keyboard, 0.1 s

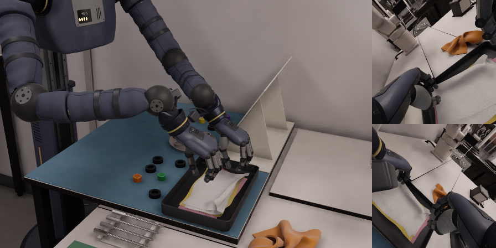R 51 548 919, 1 100 7, 98 0 -19, 16, tips 15 31 125, 21 62 126, 4 63 125, -12 63 122, -28 65 109. L 151 611 1061, 4 100 -6, -89 7 44, 16, tips 15 -31 125, 21 -63 126, 4 -62 126, -12 -63 122, -28 -65 109. Base. Camera 670, 1 41 91, 100 -2 0

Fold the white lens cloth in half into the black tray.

L> a7 r3 w3 i1 j1 x1
